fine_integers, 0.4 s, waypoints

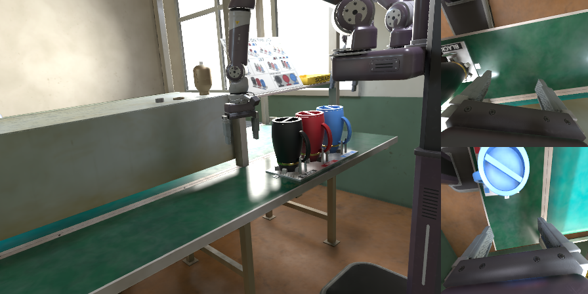R 350 -281 1042, 13 1 -99, 99 9 13, 94. L 345 388 947, 0 0 -100, 34 94 0, 94. Base. Camera -418 1100 1197, 75 -61 -25, -64 -76 -9
34960,-28100,104168,20528,22549,1502,9400,34532,38764,94715,-5464,-30906,39,9350,0,0,0

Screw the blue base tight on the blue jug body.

35055,-28842,104449,20278,22671,1395,9400,34508,38741,94512,-5463,-30901,34,9350,6,-14,-3
